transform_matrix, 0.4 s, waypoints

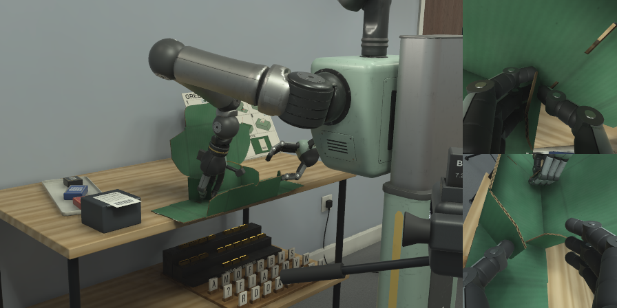R 467 -127 839, 40 85 -34, 62 2 78, 61, tips 0 -41 145, 23 38 147, 0 38 147, -23 38 146. L 522 137 786, 35 5 -94, -41 90 -11, 0, tips 0 5 143, 23 -12 145, 0 -10 146, -23 -8 147. Base. Camera -769 1263 1302, 70 -68 -22, -69 -72 1
right matrix: -0.671 0.623 0.401 0.467 0.526 0.019 0.850 -0.127 0.523 0.782 -0.340 0.839; gripper: 0.061; thumb: 0.000 -0.041 0.145; index: 0.023 0.038 0.147; middle: 0.000 0.038 0.147; ring: -0.023 0.038 0.146
left matrix: -0.841 -0.412 0.351 0.522 -0.423 0.905 0.049 0.137 -0.338 -0.107 -0.935 0.786; gripper: 0.000; thumb: 0.000 0.005 0.143; index: 0.023 -0.012 0.145; middle: 0.000 -0.010 0.146; ring: -0.023 -0.008 0.147
base: 0.000 0.000 0.000

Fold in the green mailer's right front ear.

right matrix: -0.734 0.596 0.324 0.480 0.489 0.133 0.862 -0.081 0.471 0.792 -0.389 0.849; gripper: 0.059; thumb: 0.000 -0.039 0.145; middle: 0.000 0.038 0.146; ring: -0.023 0.038 0.147
left matrix: -0.847 -0.413 0.336 0.519 -0.419 0.906 0.058 0.139 -0.329 -0.091 -0.940 0.773; thumb: 0.000 -0.010 0.135; index: 0.023 -0.012 0.147; middle: 0.000 0.003 0.141; ring: -0.023 0.005 0.141
